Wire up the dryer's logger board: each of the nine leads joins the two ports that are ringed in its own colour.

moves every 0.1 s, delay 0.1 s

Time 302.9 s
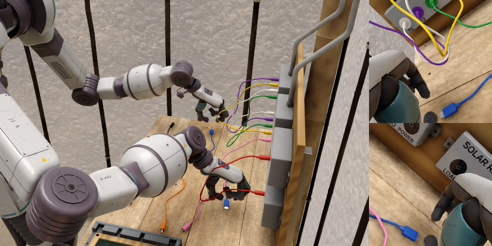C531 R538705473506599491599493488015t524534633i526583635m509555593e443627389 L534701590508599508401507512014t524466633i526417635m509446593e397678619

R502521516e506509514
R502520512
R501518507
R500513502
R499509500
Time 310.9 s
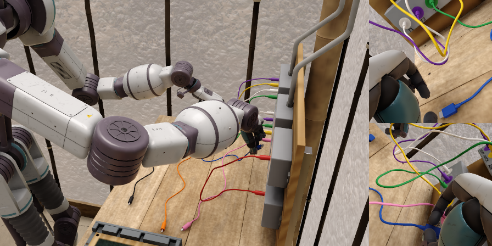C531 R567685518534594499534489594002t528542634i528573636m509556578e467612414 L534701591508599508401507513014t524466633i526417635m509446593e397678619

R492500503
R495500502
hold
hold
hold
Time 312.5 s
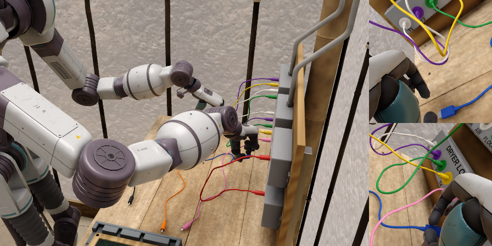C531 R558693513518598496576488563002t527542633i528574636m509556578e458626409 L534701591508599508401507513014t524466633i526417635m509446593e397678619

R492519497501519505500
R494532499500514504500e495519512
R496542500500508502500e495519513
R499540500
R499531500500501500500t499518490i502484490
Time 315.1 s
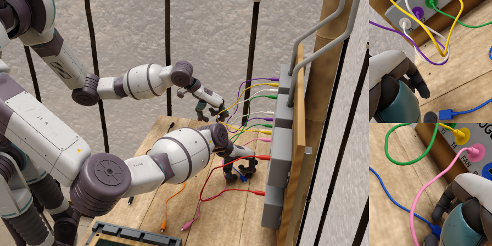C531 R555714512510599493590493542015t524534633i525584636m509554591e454638417 L534701591508599508401507513014t524466633i526417635m509446593e397678619

R500499499m500500502
R500495499i500499500
R502487495
R505477490
R507475485
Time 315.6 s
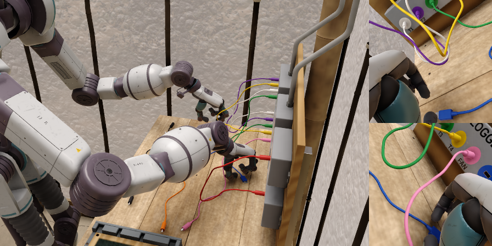C531 R555709510511599493590493542014t524534633i526582636m509554593e455636414 L534701591508599508401507513014t524466633i526417635m509446593e397678619

R506480487e503486488
R504489491
hold
R500499499
hold
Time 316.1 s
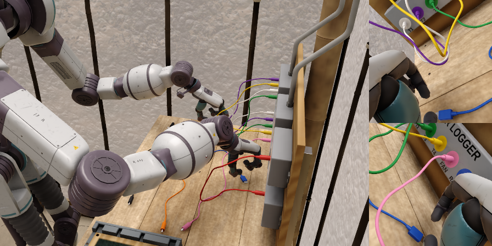C531 R557703506511599493590493542014t524534633i526582636m509554593e456632411 L534701591508599508401507513014t524466633i526417635m509446593e397678619

hold
hold
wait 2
R500501501
hold
hold
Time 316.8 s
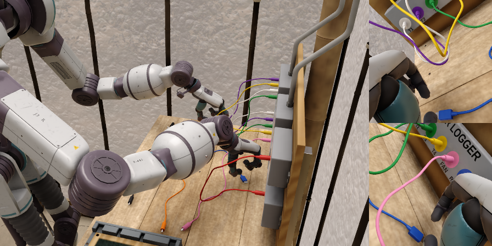C531 R557703506511599493590493542014t524534633i526582636m509554593e456632411 L534701591508599508401507513014t524466633i526417635m509446593e397678619

hold
R499505502501504499500
R498512505501508497500
R497520508501511496500
R499521508501512496500
R499520506501509500500
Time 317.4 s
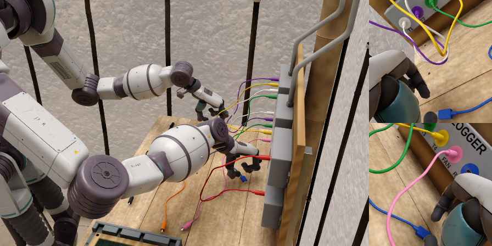C531 R557710509513599494595489530014t524534633i526582636m509554593e453640415 L534701591508599508401507513014t524466633i526417635m509446593e397678619

R500517503501504503500
R501511501501501504500
R501508500
R500506500
hold
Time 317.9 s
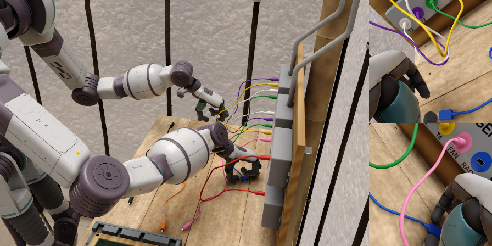C531 R557714510509599495596493526014t524534632i526582636m509554593e453641419 L534701590508599508401507513014t524466633i526417635m509446593e397678619

Rt501500501
hold
Rt501500502
Rt501502501i501496500
R500504499t501504501i501495500
Ri501495500
R501503499500500500500i500495500
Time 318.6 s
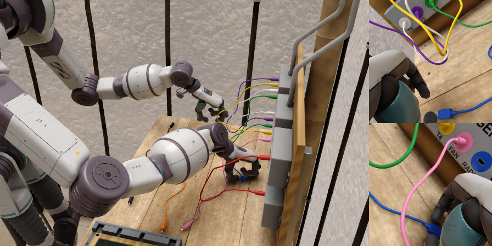C531 R556714510509599495596493526011t524536632i526579635m509554593e453642418 L534701591508599508401507513014t524466633i526417635m509446593e397678619

Ri500495500
R501503500t500502501i500495500
Rt500503500i500495500
Rt500503500i500495500
R500502500495500499500t501502499i501497499m500500499e504497503
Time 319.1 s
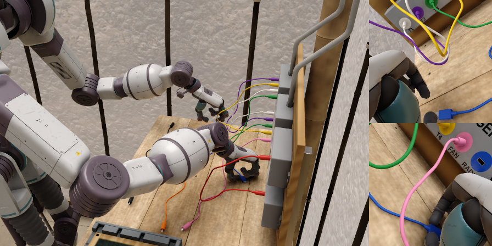C531 R556714510509599495596493526005t524538633i527573635m509554593e453642419 L534701591508599508401507513014t524466633i526417635m509446593e397678619

R500500500488501496500t502509496i502492495m500500496
R499499501482501494500t502515493i503486492
R499498502479501494500t502516493i503486492m500500496
R499498502479502494500t502518492i503484491m500500496
R500499502479502494500i502483491m500500496e512495527
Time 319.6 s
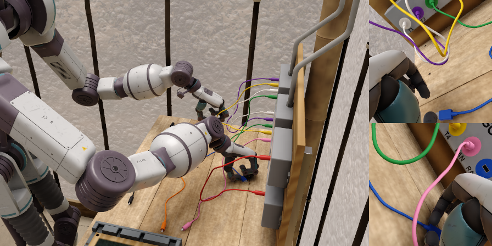C531 R557714509515595471596492527003t524540632i529572635m509554588e458640426 L534701591508599508401507512014t524466633i526417635m509446593e397678619

R499501501479502494500m500500496
R500500502479502494500m500500496
R499500501483501494500
R499495501489501494500m500500496
R498489500498500495500
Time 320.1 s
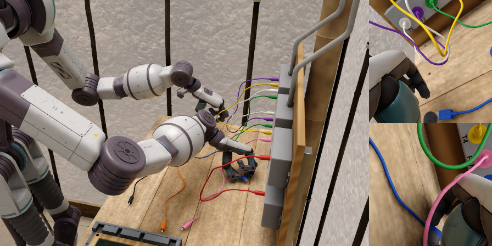C531 R557712508523579443596491526003t523540633i527572636m509555582e461640437 L534701591508599508401507513014t524466633i526417635m509446593e397678619

R496483500506499496500e498495483
R495481499511498498500m500501498
R495481499513498501500
R496487500511498502500
R498493500506499502500
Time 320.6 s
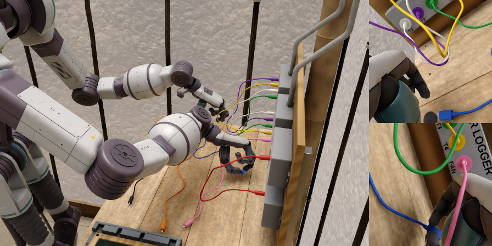C531 R555704509527585454595484526003t523540633i527572636m509555578e459638427 L534701590508599508401507513014t524466633i526417635m509446593e397678619

hold
hold
hold
hold
hold
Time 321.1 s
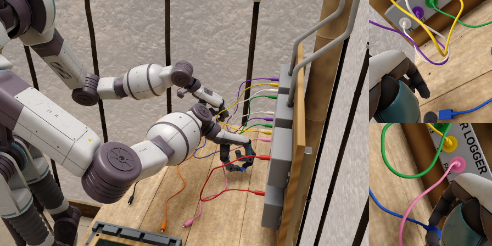C531 R555703509527586457595484527003t523540633i527572636m509556578e459637426 L534701591508599508401507513014t524466633i526417635m509446593e397678619

R500493500
R500484500
R500467500e506486492
R499456499e508480490
R501448499501497502500e510476487
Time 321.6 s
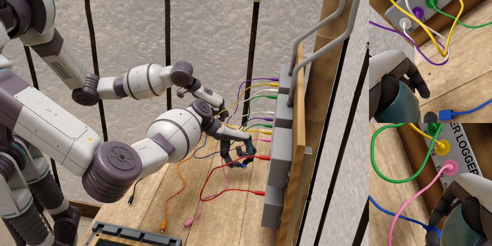C531 R555694509527586457595484527003t523540633i527572636m509556578e461633424 L534701591508599508401507513014t524466633i526417635m509446593e397678619

R502450500501494504500e508475486
R504463501502489507500e506477484
R506477503503485510500e504479485
R507489503504484511500e503483486
R507495503504483511500
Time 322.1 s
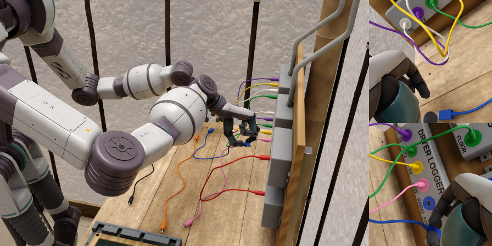C531 R556676510524590464591492542003t523540633i527572636m509556578e464622417 L534701591508599508401507513014t524466633i526417635m509446593e397678619

R507497503505483510500
R507498503505482509500
R507499503505482508500
R506501502505481507500
R506501502505481505500
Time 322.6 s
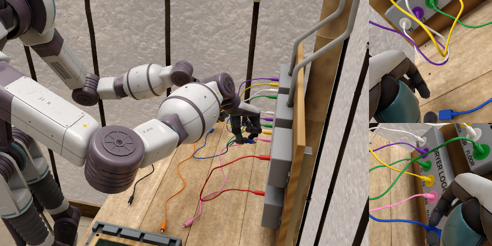C531 R559674512519595477575501567003t523540633i527572636m509556578e465617413 L534701591508599508401507513014t524466633i526417635m509446593e397678619

R506501501506481503500
R506501501506481502500
R506502500506480500500t504517492i503482489
R506504500506480499500e499499498
R505510500506482499500
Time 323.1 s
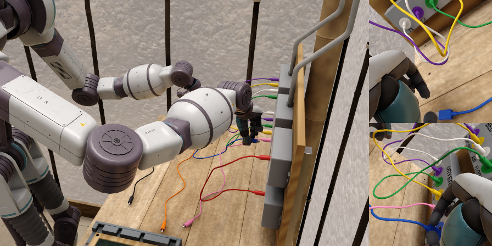C531 R562675513521597492548497588003t524540633i530571636m509556578e464615411 L534701591508599508401507513014t524466633i526417635m509446593e397678619

R505523501505485499500
R505536503504488500500
R509532508502493500500
R514516513
R513501513
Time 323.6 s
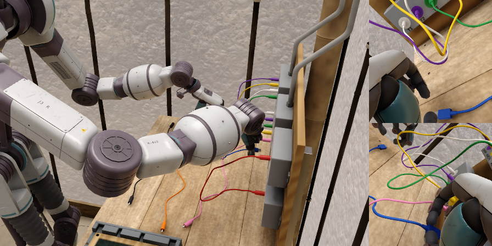C531 R566687516523597503529490595003t525540633i532570636m509556578e465622418 L534701590508599508401507513014t524466633i526417635m509446593e397678619

R508499508
R503498503
hold
hold
Rt503518491i499483489
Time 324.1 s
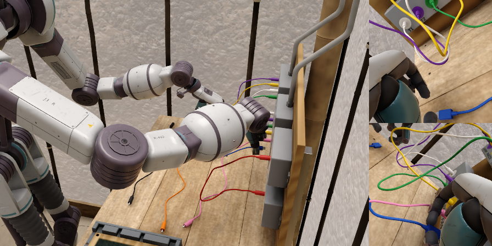C531 R569686519523597503529490595003t525540633i532570636m509556578e466622421 L534701590508599508401507513014t524466633i526417635m509446593e397678619

hold
hold
R501500500
R503500499499500499500
R506499499
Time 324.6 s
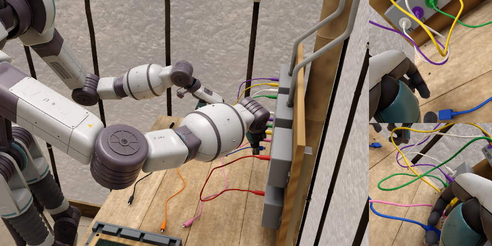C531 R569686519523597503529491595003t525540633i529571636m509556578e466622421 L534701591508599508401507513014t524466633i526417635m509446593e397678619

R508499499499500499500
R507499499499500499500
R505500499
hold
R502500499
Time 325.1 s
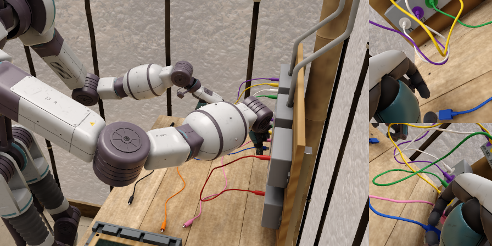C531 R572686518524597501529492595003t525540633i529571636m509556578e467621423 L534701591508599508401507513014t524466633i526417635m509446593e397678619

R502500499
R502500500t505518491i502483489
R502500500
R503500499
R503500498t502518491i503484490
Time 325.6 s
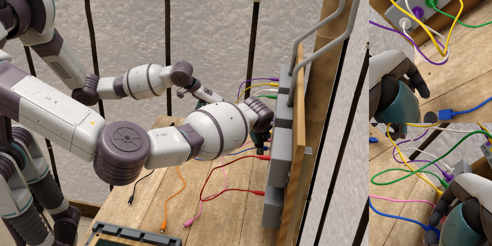C531 R573686518525597501529492595004t528539634i527571636m509556578e467621424 L534701591508599508401507512014t524466633i526417635m509446593e397678619

R503500498
hold
R501500500i496483488
hold
hold
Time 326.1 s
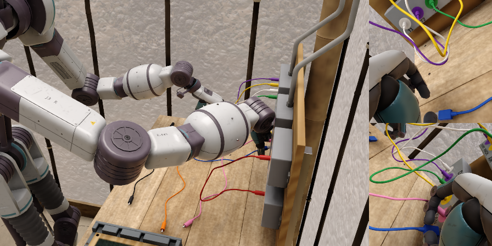C531 R573686518525597501529492595003t526540634i533570636m509556578e467621424 L534701590508599508401507513014t524466633i526417635m509446593e397678619

hold
Rt502518491i501484490
R500499499
R498499500
R496500500e500497495
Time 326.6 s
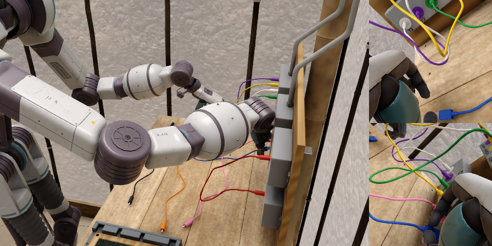C531 R573686518525597501529492595003t528539634i527570635m509556578e467621424 L534701591508599508401507513014t524466633i526417635m509446593e397678619

R492501502
R490500502
R491499503
R494500501
hold
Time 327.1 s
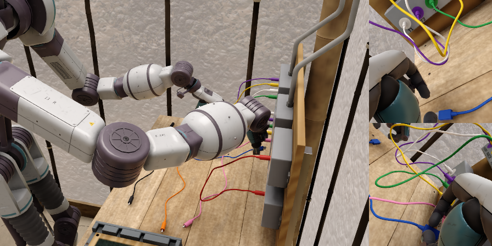C531 R570686519525597501529492595003t529539634i527570635m509556578e467621421 L534701590508599508401507513014t524466633i526417635m509446593e397678619

Rt499519490i503485491
hold
hold
Ri501484490
hold
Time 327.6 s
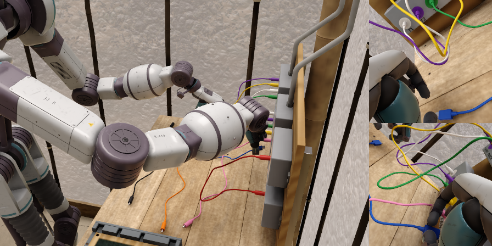C531 R569686519525597501529492595003t526540634i530571636m509556578e466621421 L534701591508599508401507513014t524466633i526417635m509446593e397678619

hold
hold
hold
L491500502
L480499505
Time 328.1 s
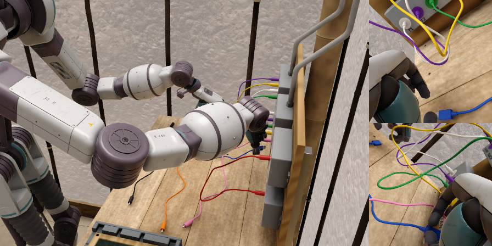C531 R569686519525597501529492595003t526540634i528571636m509556578e466621421 L534701591508599508401507513014t524466633i526417635m509446593e396678619

L464499508
L453496508500501499500
L450490500501502496500
L458482489502504493500
L482475474503505491500
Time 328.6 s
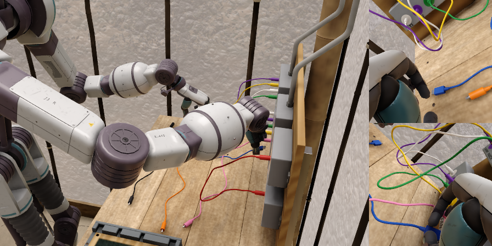C531 R569686519525597501529492595003t526540634i528571636m509556578e467621421 L514698593512599509402511514014t524466633i526417635m509446593e375679626

L507471463504506489500
L523470457504506489500
L526471457503506489500e524509477
L526470458503506489500
L525470459503506488500
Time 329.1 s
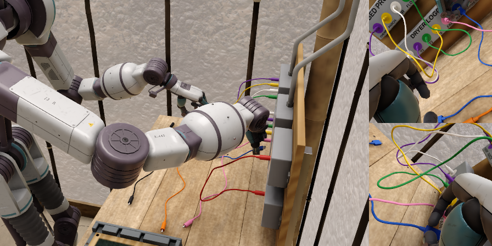C531 R570686519524597501529492595003t526540634i528571636m509556578e467621421 L520684575531594512407528525014t524466633i526417635m509446593e383682617

L524471460503506488500
L522474463503505489500
L517480471502504492500
L512487481502503494500
L506495491
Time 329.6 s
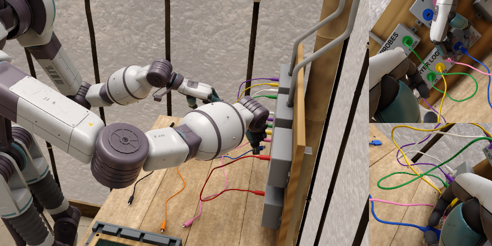C531 R569686519524597501529492595003t526540634i528571636m509556578e467621421 L531671557548587514415541534014t524466633i526417635m509446593e393684609

hold
hold
hold
L500500500
R499501499500502500500
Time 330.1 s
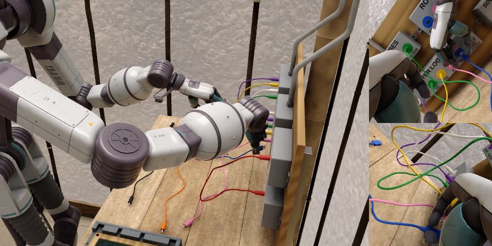C531 R569686519525597501529492595003t526540634i528571636m509556578e466621421 L532670556550586514417543535014t524466633i526417635m509446593e393684608

R496502499500505501500
R492505498501510502500
R488507496502515502500
R485510494502518503500t501519489i502484491
R484510494502520503500
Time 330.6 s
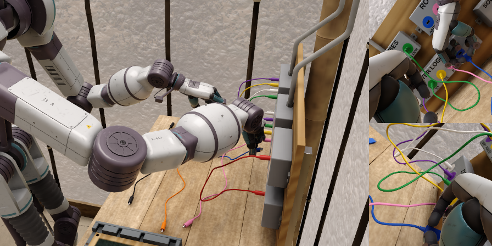C531 R566688517522598499544491589003t526540634i528571636m509556578e464622416 L532670556549586514416543535014t524466633i526417635m509446593e393684608

R483511494502520504500
R484511494502520504500t503517490i495484489
R484512495502520504500
R484516494502520503500t506515493i495482487
R486526495502517503500i502482487e487520499
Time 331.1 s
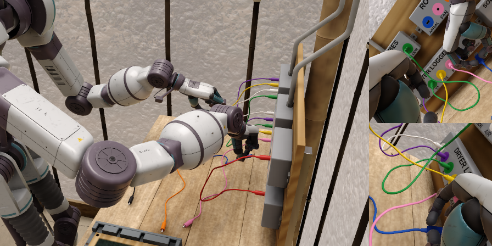C531 R557694515514599496572492569002t522542632i527573638m509556578e457630412 L532670556550586514417543535014t524466633i526417635m509446593e393684608

R491539496501512502500e489521505
R496542499500506501500i500481487e492519509
R498538500e493517509
R500525501e496511506
R500515500e497506504
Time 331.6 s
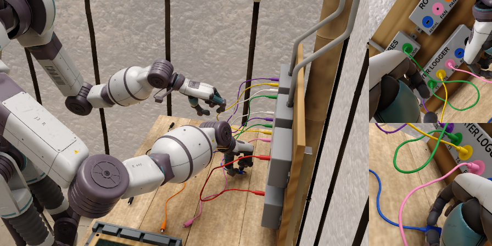C531 R554711513511599495582494557002t524542633i528572638m509556578e454639415 L532670556549586514416543535014t524466633i526417635m509446593e394684608

R499508500e498503502
R499506499t504517491i503483489
hold
hold
hold
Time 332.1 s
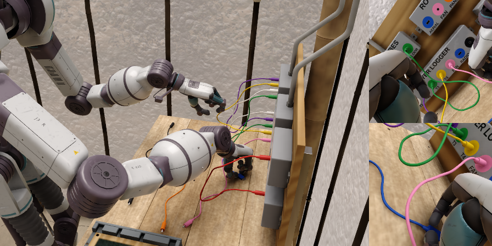C531 R554713513512599496581493558003t525540633i527572636m509556578e453639415 L532670556549586514416543535014t524466633i526417635m509446593e393683608

Rt503513494i503487492
Rt501505499i501495498
Rt500499500i499500500
Ri499501500
Rt500498500
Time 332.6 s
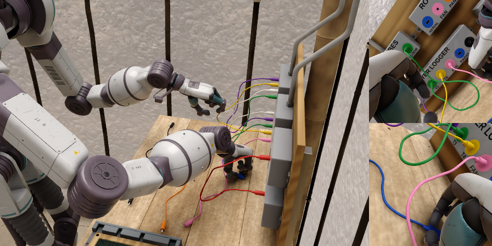C531 R554714513511599496581493558004t525540633i527573636m509556578e453639415 L532670556549586514416542535014t524466633i526417635m509446593e393684608

Rt500498500i500501500
Rt500496500i499503500
Rt500493500i499509500m500499504
Rt500492501i499512500m500499507
Rt500496501i499512500m500500507
